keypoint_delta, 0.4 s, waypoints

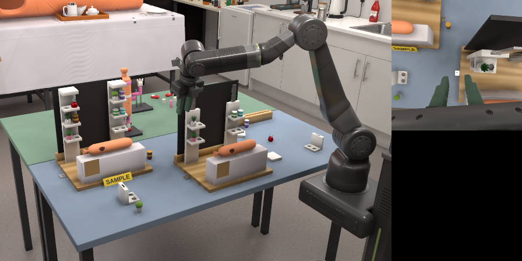R -27 572 1500, -14 96 25, 76 -6 65, 27. Base. Camera 1607, 1 40 92, 100 -3 0

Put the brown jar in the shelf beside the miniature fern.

R470577502479495498484495516 B500500500
